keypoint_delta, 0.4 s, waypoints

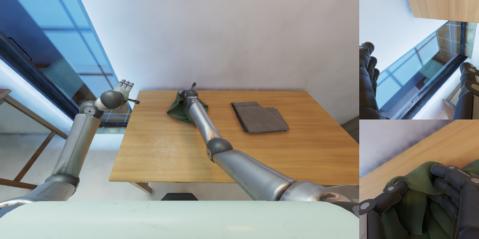R 43 615 712, -11 64 76, 89 40 -21, 42, tips 0 -27 142, 23 27 145, 0 32 146, -23 23 145. L -318 458 533, -22 57 79, -38 70 -61, 126, tips 0 76 145, 23 -74 147, 0 -74 147, -23 -74 147. Base. Head 0 52. Camera 666, 0 79 61, 100 0 0

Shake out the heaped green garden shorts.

R500502500516508495482493504t500508500i500491499m500490499r500492499 L500500500 B500500500 E500498
